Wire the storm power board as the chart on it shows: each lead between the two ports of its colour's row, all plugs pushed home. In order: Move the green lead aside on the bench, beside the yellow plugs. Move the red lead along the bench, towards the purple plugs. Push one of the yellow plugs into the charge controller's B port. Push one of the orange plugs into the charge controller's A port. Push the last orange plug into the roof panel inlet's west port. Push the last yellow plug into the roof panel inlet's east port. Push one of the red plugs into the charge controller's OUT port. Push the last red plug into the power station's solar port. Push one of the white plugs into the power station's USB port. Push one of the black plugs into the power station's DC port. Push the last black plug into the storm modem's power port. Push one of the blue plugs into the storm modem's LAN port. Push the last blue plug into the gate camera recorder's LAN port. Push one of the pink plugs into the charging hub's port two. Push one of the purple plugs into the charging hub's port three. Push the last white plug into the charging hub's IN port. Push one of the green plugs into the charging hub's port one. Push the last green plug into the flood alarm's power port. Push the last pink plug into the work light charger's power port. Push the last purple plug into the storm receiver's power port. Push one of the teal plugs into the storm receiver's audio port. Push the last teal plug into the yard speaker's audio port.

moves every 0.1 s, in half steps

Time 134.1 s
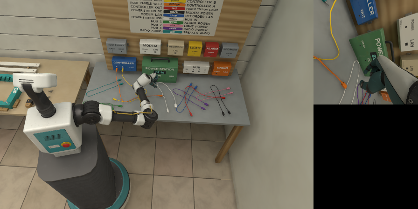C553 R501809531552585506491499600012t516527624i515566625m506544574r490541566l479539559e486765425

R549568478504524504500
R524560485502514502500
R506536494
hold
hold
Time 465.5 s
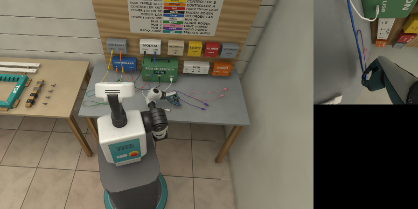C553 R541826501567561458558492581002t511534624i516557626m506545563r490543557l479542552e505805423

hold
R500494498
R498472502494494498500
R496442508488486496500
R492420518478474494500
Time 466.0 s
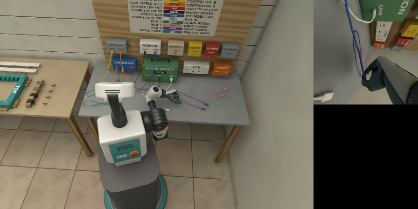C553 R541819502571558460552496585001t510534624i516557626m506545563r490543557l479542552e505804424

R492416524470464492500
R490420530464458489500
R491422534462454487500i502489496
R489434536460452487500t502512496i502487495
R491440540460452487500t502514496i503485495
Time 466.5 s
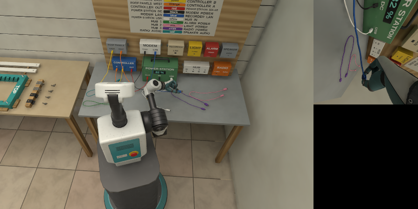C553 R540801510586542472522519596001t510534624i516556626m506545563r490543557l479542552e504802429

R489446542462452485500t502516495i502484494l500500499
R491448544464452483500t503517494i503483493r500500499
R489454544462452483500t504519494i502482492m500500499
R491456544462452481500
R489458544462452479500t506518495
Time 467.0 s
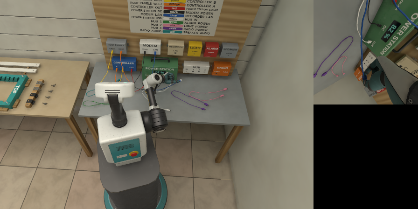C553 R538788524597522503485552584000t506535623i516555625m506545563r490543556l478542551e503799436

R491460544464452477500
R491460542466454477500
R493460542464454475500
R491462542464454475500
R493462542464454473500
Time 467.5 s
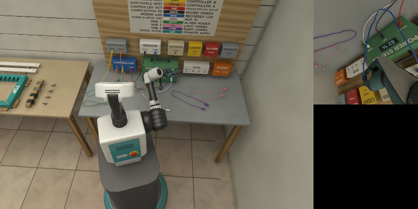C553 R536780535594510534471576558000t506535624i516554625m506545562r490543556l478542551e503795443

R493462540466454471500
R495462540468454472500
R493464542468454472500
R495464544468456470500
R497468556474460474500
